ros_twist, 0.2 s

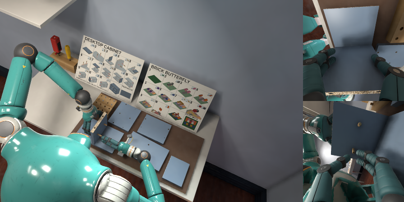R 303 -24 96, -1 100 -2, 26 -2 -96, 13, tips 0 -16 146, 12 15 147, -12 14 147. L 344 55 107, 1 -24 -97, 100 -9 3, 88, tips 0 53 146, 12 -51 147, -12 -52 146. Base. Camera -193 -351 1284, 58 14 -80, 41 -90 13

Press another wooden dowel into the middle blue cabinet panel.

right_twist: {linear: {x: 0.003, y: 0.000, z: -0.002}, angular: {x: 0.00, y: 0.00, z: 0.00}}
right_gripper: {position: 0.013}
right_thumb: {thumb_x: 0.000, thumb_y: 0.000, thumb_z: 0.000}
right_index: {index_x: 0.000, index_y: 0.000, index_z: 0.000}
right_middle: {middle_x: 0.000, middle_y: 0.000, middle_z: 0.000}
left_twist: {linear: {x: 0.000, y: 0.000, z: 0.000}, angular: {x: 0.00, y: 0.00, z: 0.00}}
left_gripper: {position: 0.089}
left_thumb: {thumb_x: 0.000, thumb_y: 0.005, thumb_z: -0.005}
left_index: {index_x: 0.000, index_y: 0.000, index_z: 0.000}
left_middle: {middle_x: 0.000, middle_y: 0.000, middle_z: 0.000}
cmd_vel: {linear: {x: 0.000, y: 0.000}, angular: {z: 0.00}}
